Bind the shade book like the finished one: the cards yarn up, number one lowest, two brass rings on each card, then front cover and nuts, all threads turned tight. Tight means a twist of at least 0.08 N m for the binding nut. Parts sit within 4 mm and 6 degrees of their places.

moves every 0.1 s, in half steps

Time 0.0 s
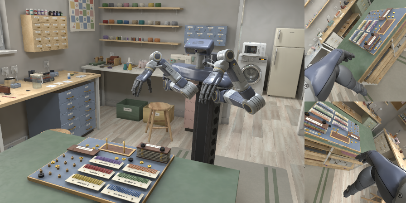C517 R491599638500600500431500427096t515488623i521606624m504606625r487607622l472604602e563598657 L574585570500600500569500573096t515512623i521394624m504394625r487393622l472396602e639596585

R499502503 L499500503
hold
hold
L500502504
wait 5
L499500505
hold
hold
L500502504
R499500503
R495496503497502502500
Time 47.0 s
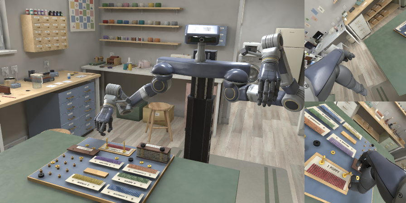C517 R445633559501600499463500407017t517525606i517569608m506543574r490540566l479539559e460625649 L608563493500600500536500593096t515512623i521394624m504394625r487393622l472396602e664573531

R499494503
hold
hold
hold
Rt500498504i500504506m499500504
Rt500488514i500515515m499502521
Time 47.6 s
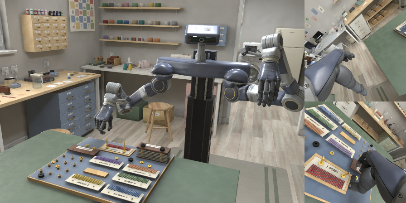C517 R445632559500600499463500407018t517524607i517570609m506543575r490540566l479539559e460625649 L608563493500600500536500593096t515512623i521394624m504394625r487393622l472396602e664573531

Rt502475517i502528516m498523542
Rt501470513i503527510m500555545
Rt500475504i505518503m501554529
Rt497486499i505506500m502537510
Ri504504499m501518500
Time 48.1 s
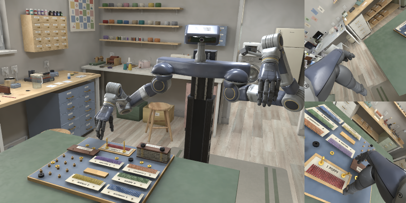C517 R445632559500600499463500407096t518490624i522603625m506597626r490540566l479539559e460625649 L608563493500600500536500593096t515512623i521394624m504394625r487393622l472396602e664573531

hold
Rt499499500
hold
R503500501t499504501i500496501m500496500
R513494490t499512501i500488501m500488500e486484488
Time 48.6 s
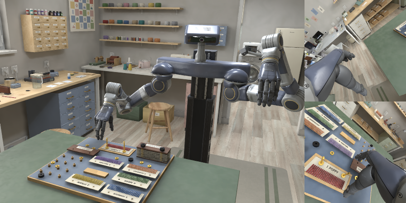C517 R445632559501600499463500407096t515488623i524605625m506605625r490540566l479539559e460624648 L608563493500600500536500593096t515512623i521394624m504394625r487393622l472396602e664573531

R526490473t500514501i500488501m500488500e476478475
R546496452t500512501i500489500m500488500
R563506434i500496500m500495500
R570510426i500496500m500495500
R571512425t500501498i500497500
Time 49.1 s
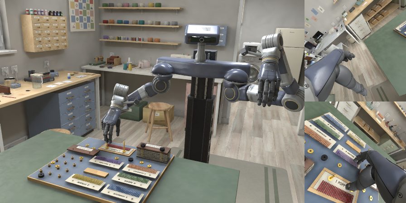C517 R458632544501600500463500407071t515504625i523590626m506590625r490540566l479539559e454622635 L608563493500600500536500593096t515512623i521394624m504394625r487393622l472396602e664573531

R571512425t500497500m500496500e486482410
R571512425t500506501i500493500m500494500r500501498l500501498e491480407
R571512425t500501500i501500500m500499500r500500501l501500500e499482405
R571514425t500510499i500497500m500497499r500500499l500500499e510484403
R571512425t500496499i500503500m500503500r500500501l500500501e516484406
